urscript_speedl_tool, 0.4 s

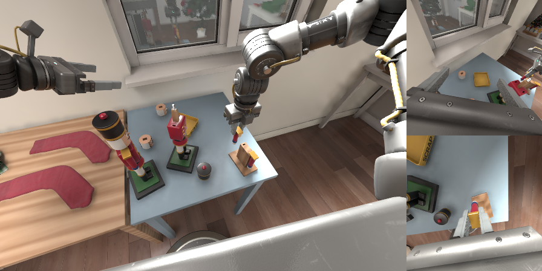R 127 449 386, -1 100 1, 93 0 36, 21. L -290 247 418, 49 48 73, 80 8 -59, 110. Base. Camera 610, 0 78 63, 100 0 0

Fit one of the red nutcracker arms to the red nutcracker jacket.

speedl(in_tool([0.036, -0.178, -0.145, -0.02, 0.03, 0.55]), a=5) # right
rq_move(255) # right
speedl(in_tool([0.000, 0.000, 0.000, 0.00, 0.00, 0.00]), a=5) # left
rq_move(0) # left
set_base([0.000, 0.000, 0.000])
